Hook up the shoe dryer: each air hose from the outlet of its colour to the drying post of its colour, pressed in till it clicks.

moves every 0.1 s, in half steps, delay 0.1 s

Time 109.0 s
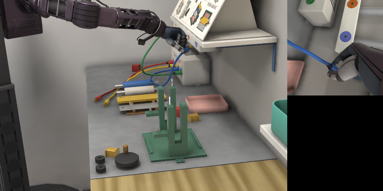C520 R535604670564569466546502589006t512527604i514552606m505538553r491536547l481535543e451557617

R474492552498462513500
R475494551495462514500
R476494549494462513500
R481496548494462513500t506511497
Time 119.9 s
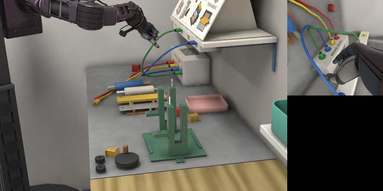C520 R505609698565575489497517599016t512519605i513560605m506536562r492534555l482533549e453560619

R404564512508492503500
R404562509509490504500
R405560504510488507500
R406560503510486510500
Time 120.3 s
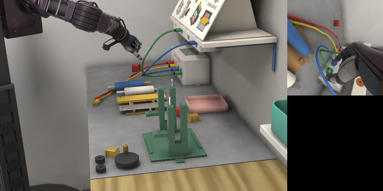C520 R487622700565576497492511599016t512519605i513560605m506536562r492534555l482533549e450561617

R405558500509486511500
R406554496509488511500
R414544491508492513500
R424534487506494512500
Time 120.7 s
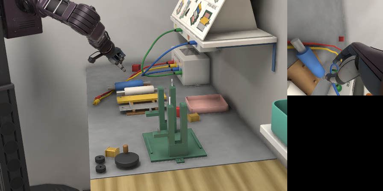C520 R468633699559580507483504598016t512519605i513560605m506536562r492534555l482533549e448563615

R443522487503496509500
R460516492503498507500
R479508495
hold
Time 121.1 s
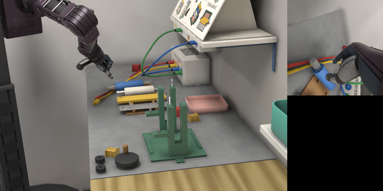C520 R457637697554584511481500598016t512519605i513560605m506536562r492534555l482533549e447564614

R499500502
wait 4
R501500503
hold
hold
hold
R498516506
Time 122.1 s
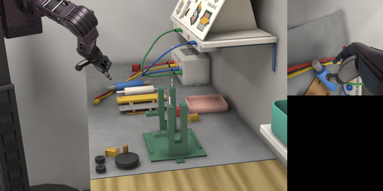C520 R458637697554584511481500598016t512519605i513560605m506536562r492534555l482533549e447564614

R499532509
R498548511497502501500e507538515
R499552509e504540515
R500546507
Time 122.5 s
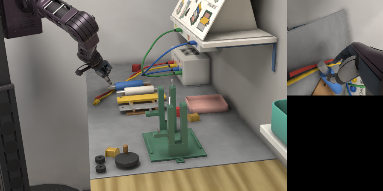C520 R457645699554584510482500598016t512519605i513560605m506536562r492534555l482533549e448571617

R498536503
R497520501
hold
hold
